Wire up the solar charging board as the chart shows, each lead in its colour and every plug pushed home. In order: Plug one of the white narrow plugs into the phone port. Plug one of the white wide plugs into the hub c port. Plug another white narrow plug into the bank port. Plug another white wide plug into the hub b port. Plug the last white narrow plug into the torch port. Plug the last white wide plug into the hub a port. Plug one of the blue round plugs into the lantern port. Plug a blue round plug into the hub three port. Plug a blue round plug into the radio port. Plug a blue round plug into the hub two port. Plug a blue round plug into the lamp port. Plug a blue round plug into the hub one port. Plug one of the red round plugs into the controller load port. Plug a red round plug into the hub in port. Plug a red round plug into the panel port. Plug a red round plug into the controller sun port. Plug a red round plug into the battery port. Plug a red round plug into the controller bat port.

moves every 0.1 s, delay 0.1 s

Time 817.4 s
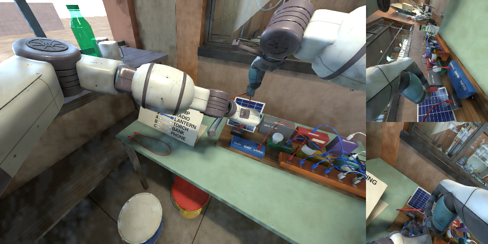C542 R565565364500600500548500587000t523547634i528563636m509555580e643527270 L569600362533569564407512535000t521453652i524430654m509445583e418530334

Lt501496499m500500498
hold
hold
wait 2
Li500504499m500499499
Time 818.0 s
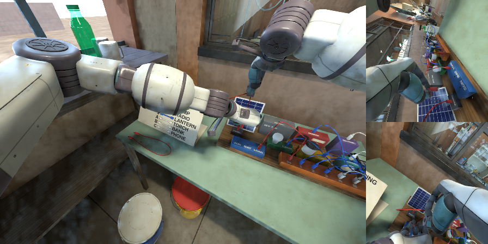C542 R565565364500600500548500587000t523547634i528563636m509555580e643527270 L569600362533569564407512535000t522453652i525430654m509445581e418530334

hold
Lt500495499m500499499
Lm500500499
hold
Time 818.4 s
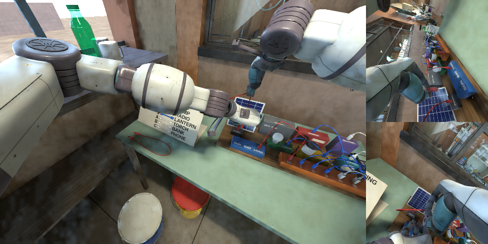C542 R565565364500600500548500587000t523547634i528563636m509555580e643527270 L569600362533569564407512535000t521453653i524430654m509444580e418530334

R501507500 L501505499
R502520499 L502513498500500499500
R503533498e504512496 L503522498
R503540498 L503527499499500498500i501505499
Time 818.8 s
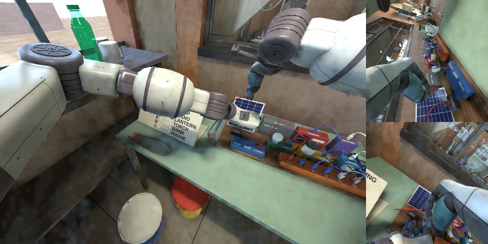C542 R565571364500600500548500587000t523547634i528563636m509555580e644529270 L569603361533569564407513534000t521453653i524430654m509444580e418533335

R503537498 L503526499
R502532498 L501526499500500498500t501495498i501506498
R501522499 L500521500500500498500t501495499i501505499
R500518499 L499518499500500498500t500496499i500504499m500500501
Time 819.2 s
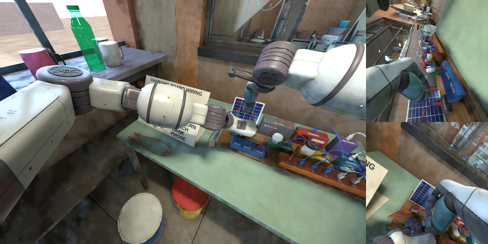C542 R566585363500600500548500587000t523547634i528563636m509555580e645535269 L570615361535569563407515534000t521453653i525431655m509444580e418546334

R500514499e500504500 L500514500500500498500t500497499i500503499m500501502
R501511499e501502499 L500512500m500501503
R501507500e500501500 L500507500m500501503
hold
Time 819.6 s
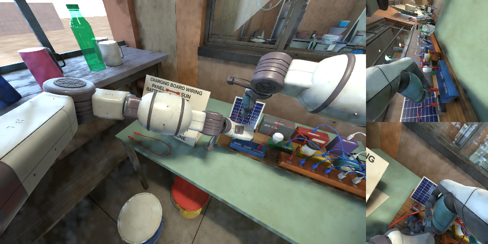C542 R566590363500600500549500587000t523547634i528563636m509555580e646537268 L570620361536568563408517534000t521453653i524431655m509446582e417554333

R500501500
L500500500
hold
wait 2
L500501500
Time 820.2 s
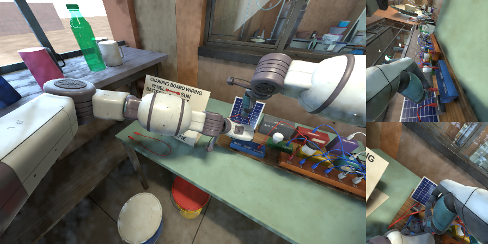C542 R566590363500600500548500587000t523547634i528563636m509555580e646537268 L570620361536568563408517534000t521453653i524431655m509446583e417554333

L500503499
L500504499
L499504499
L499503499500500501500
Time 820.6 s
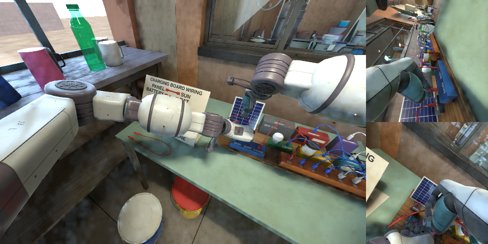C542 R566590363500600500548500587000t523547634i528563636m509555580e646537268 L570621360536568563408517534000t521453653i524431655m509446583e417555333

L500503499
hold
L501502501
L501502502
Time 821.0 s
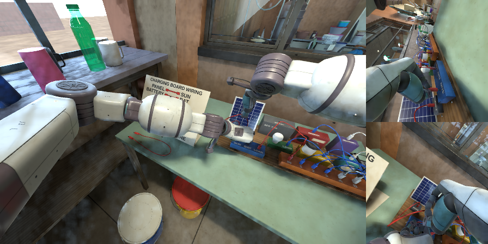C542 R566590363500600500548500587000t523547634i528563636m509555580e646537268 L570622360536569563408516534000t521453653i524431655m509446583e417555333

L502503502
L502503502
L502503501
L501503500
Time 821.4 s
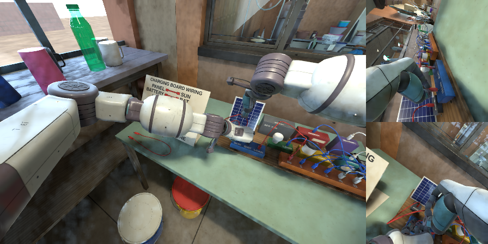C542 R566590363500600500548500587000t523547634i528563636m509555580e646537268 L571623361536569563408516534000t521453653i524431655m509446583e418556333

L500504500500500499500
L498505500499500498500t501496499m500500501
L496506499499500497500t502495499i501505499m500499500
L497504499499500498500t502494499i501506498m500499499
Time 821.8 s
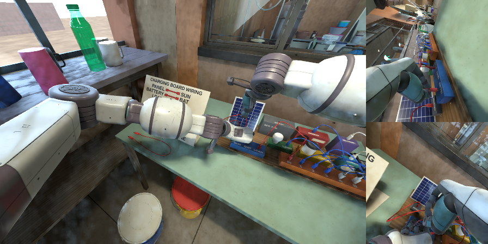C542 R566590363500600500548500587000t523547634i528563636m509555580e646537268 L571624361537568563408518534000t520453652i524430655m509446584e417558333

Lt502494499i501507498m500499497
Lt502493498i501508497m500500497
Li501509497m500500497
L500503500
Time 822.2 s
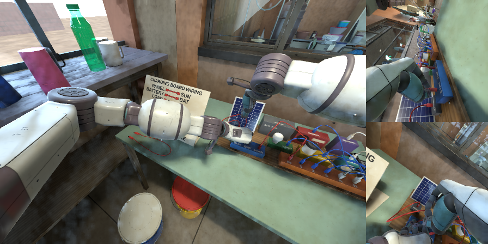C542 R566590363500600500548500587000t523547634i528563636m509555580e646537268 L570624361538568563408520534000t520452652i524430655m509445581e416560332

Lt503492498i502511497
L500505501499500500500t503489497i502513496m500500499
L500506501498500500500
L500508501497500500500
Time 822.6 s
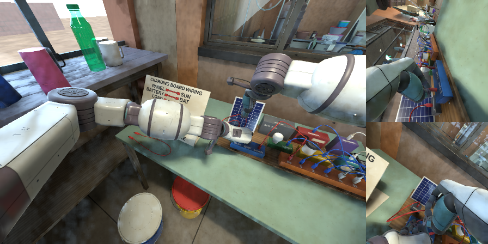C542 R567590363500600500548500587000t523547634i528563636m509555580e646537268 L570624361538568562408520534000t520451652i524430655m509445579e416560332

L499509501498500500500
L499511501499500500500
L499511501499500499500
L499511502
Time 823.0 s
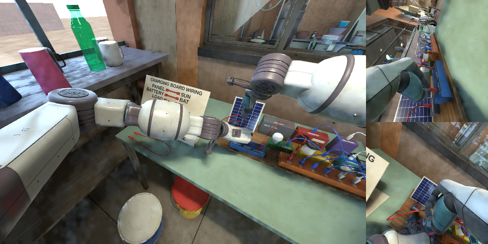C542 R566590363500600500548500587000t523547634i528563636m509555580e646537268 L570626361539569561408522534000t519450652i524430655m509445579e416561333

L499509502499500499500
L498509501499500499500
L498508501499500499500
L500507501499500501500
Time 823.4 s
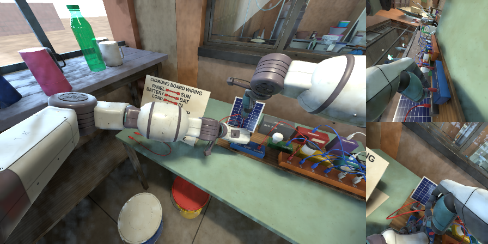C542 R567590363500600500548500587000t523547634i528563636m509555580e646537268 L570626361541569560409524534000t518450652i524429655m509445579e414564332

L501506501500500503500e507489504
L501506501501499504500
hold
hold
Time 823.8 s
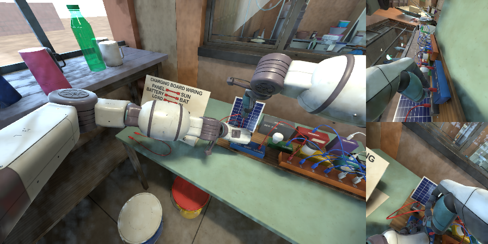C542 R566590363500600500548500587000t523547634i528563636m509555580e646537268 L570626361539569561408522534000t519450652i524430655m509445579e416561332

hold
L500504501
L500502501
L500502501
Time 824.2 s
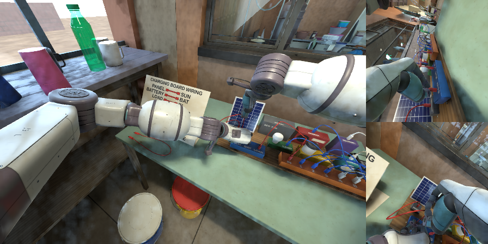C542 R567590363500600500548500587000t523547634i528563636m509555580e646537268 L570626361539569561408522534000t519450652i524430655m509445579e416561332

hold
hold
L500500500500500500500
hold
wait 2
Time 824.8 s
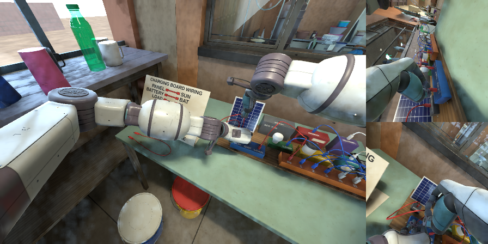C542 R566590363500600500548500587000t523547634i528563636m509555580e646537268 L570626361539569561408521534000t520451653i524430655m509445579e416560332

hold
Lt503498499i501505498m500501503
Lt502508500i499495499m500501509
Lt502513501i499490500
Lt502513501i499489500
Lm500500503
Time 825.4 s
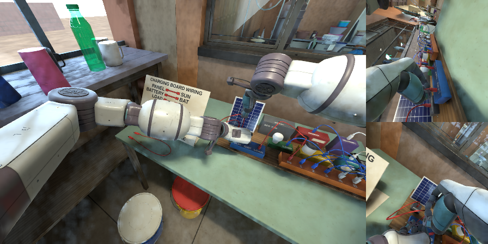C542 R566590363500600500548500587000t523547634i528563636m509555580e646537268 L570626361538569561408521534001t521457653i524426654m509446586e416560332

L500500500t500503500i500498500m500500503
hold
Lm500500503
Lt500499500
R499501502 L498499497m500500502
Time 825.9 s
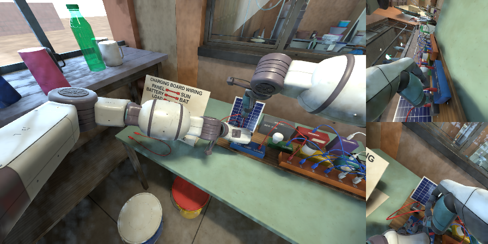C542 R566590363500600500548500587000t523547634i528563636m509555580e646537268 L570626361538569561408521534012t522465653i523419655m509446591e416560332

R496503506 L494496489
R493506512 L490492481
R490508516 L487489475
R489509517 L486487473
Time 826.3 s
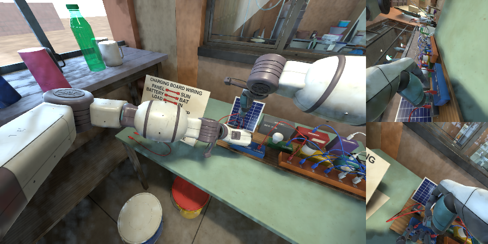C542 R564592367500600500548500587000t523547634i528563636m509555580e643538272 L566623354538569561408521533011t522464653i524420655m509446593e411561331

R490509517 L487487474
R491508516 L489489478
R493507515 L491492482
R493506513e490500511 L493494487
